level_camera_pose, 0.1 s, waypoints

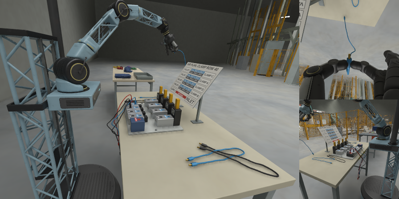R 248 -20 1423, 55 83 13, -32 6 95, 5, tips 0 -15 158, 30 103 172, 0 13 160, -30 112 168. Base. Camera 1309, 2 32 95, 100 -5 0
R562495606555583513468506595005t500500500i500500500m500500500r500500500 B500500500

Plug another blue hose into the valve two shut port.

R567491608558580513473503596000t500516490i500497501m500474482r500499500
